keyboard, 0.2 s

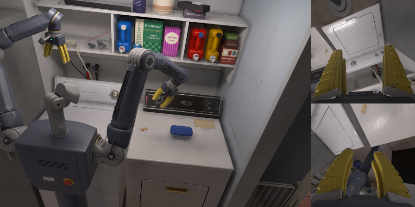R 84 748 1135, -45 89 6, 69 39 -61, 53. L -545 528 1194, -11 99 4, -95 -12 28, 100. Camera 2028, 5 55 83, 100 -8 0

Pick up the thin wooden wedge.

R> a12 f41 w21 k1 e2 l2 x1 L> d12 f11 w12 i1 e7 j4 x1
